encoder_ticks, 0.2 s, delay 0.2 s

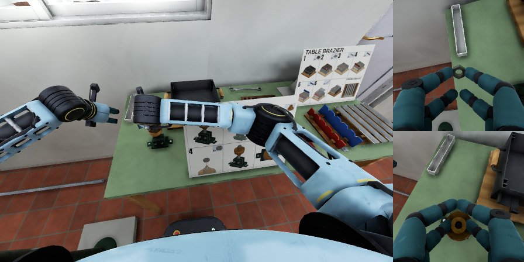R joints 73 2 -81 91 -144 82 -24, 512 136 972, 61 23 -76, 36 -93 0, 0, tips 19 -8 128, 19 4 126, -19 16 131, -19 -16 131. L joints 62 70 -64 118 52 -73 129, 543 306 968, 58 8 -81, -12 -98 -18, 13, tips 19 15 130, 19 -14 131, -19 -9 129, -19 9 129. Torso joints 686. Base. Camera 126 -7 1379, 60 -6 -80, -10 -99 0
2880,2065,1132,3088,409,2980,1772,0,19,-8,128,19,4,126,-19,16,131,-19,-16,131,2749,2844,1325,3390,2638,1221,3517,13,19,15,130,19,-14,131,-19,-9,129,-19,9,129,686,0,0,2048

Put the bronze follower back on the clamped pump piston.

2857,2069,1105,3079,384,2951,1786,5,19,-10,128,19,7,127,-19,6,127,-19,-6,127,2749,2844,1325,3391,2638,1221,3517,0,19,12,129,17,-8,129,-19,-9,129,-19,9,129,686,0,0,2048
